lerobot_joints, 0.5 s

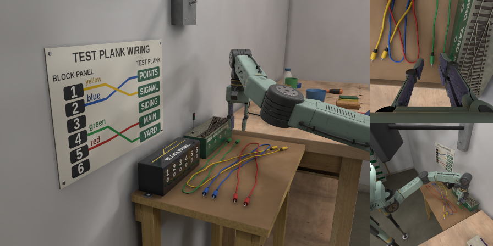R joints -18 103 80 75 -101 -104 26, 773 -210 938, -1 0 -100, 100 8 -1, 34. Torso joints 588. Base. Camera 409 970 1304, 43 -86 -28, -90 -44 0
{"j1.pos": -17.8, "j2.pos": 103.2, "j3.pos": 79.6, "j4.pos": 75.0, "j5.pos": -100.9, "j6.pos": -103.6, "j7.pos": 25.6, "grip.pos": 28, "t1.pos": 588.3, "forward.pos": 0.0, "left.pos": 0.0, "turn_left.pos": 0.0}

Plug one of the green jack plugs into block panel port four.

{"j1.pos": -17.7, "j2.pos": 102.0, "j3.pos": 80.1, "j4.pos": 75.5, "j5.pos": -99.5, "j6.pos": -102.5, "j7.pos": 27.0, "grip.pos": 17, "t1.pos": 588.2, "forward.pos": 0.0, "left.pos": 0.2, "turn_left.pos": 0.0}
